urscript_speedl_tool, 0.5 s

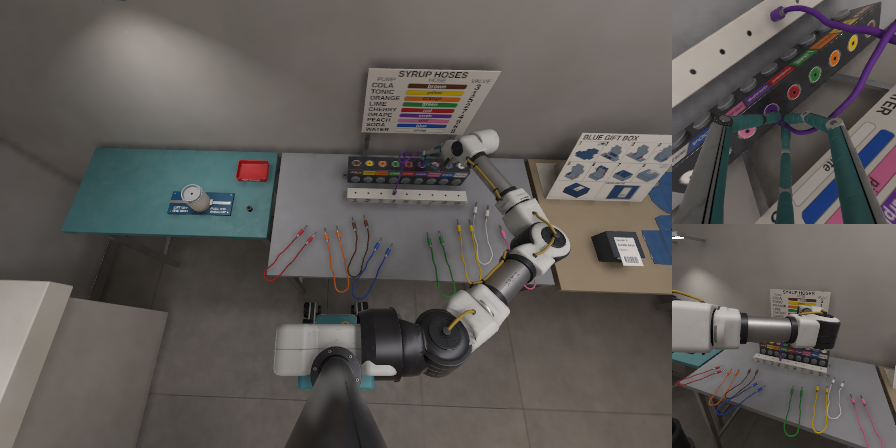R 362 989 688, -34 86 39, -35 -50 79, 6, tips 0 -12 198, 4 4 198, -8 8 199. Base. Head 0 68. Camera 1144, 0 93 37, 100 0 0

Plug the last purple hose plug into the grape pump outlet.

speedl(in_tool([0.002, 0.006, -0.012, 0.00, 0.00, 0.00]), a=5)
rq_move(237)
set_thumb([0.000, -0.003, 0.001])
set_index([0.003, 0.003, 0.002])
set_middle([-0.003, 0.002, 0.002])
set_base([0.000, 0.000, 0.000])
set_head([0.00, 0.00])
